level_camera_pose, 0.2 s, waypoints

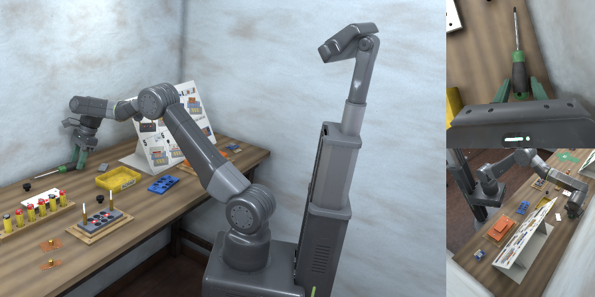R -493 746 1406, -28 93 -25, -68 0 73, 43. Base. Camera 1587, 3 41 91, 100 -8 0
R377686601472593475432500573043 B500500500

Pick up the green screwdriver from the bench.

R377686602472593474432500573043
